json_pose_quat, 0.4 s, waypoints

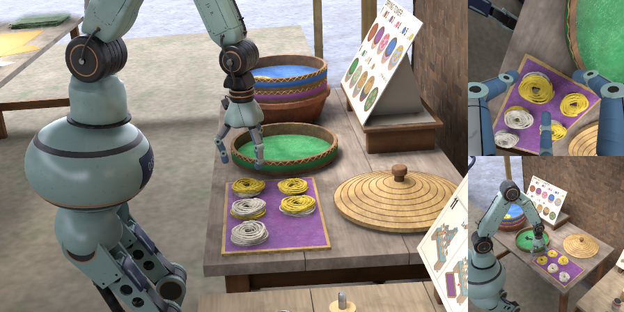R 340 -128 83, 0 1 -100, 100 0 0, 88, tips 0 -52 146, 45 26 147, -45 26 147. Base. Camera 387 -1579 690, -5 92 -38, 100 2 -8
{"arm": {"position": [0.340, -0.128, 0.083], "rotation": [0.005, -0.708, -0.706, -0.003], "gripper": 0.088, "thumb": [0.000, -0.052, 0.146], "index": [0.045, 0.026, 0.147], "middle": [-0.045, 0.026, 0.147]}, "base": [0.000, 0.000, 0.000]}

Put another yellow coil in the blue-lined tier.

{"arm": {"position": [0.337, -0.167, 0.061], "rotation": [0.002, -0.706, -0.709, 0.001], "middle": [-0.045, 0.027, 0.147]}}
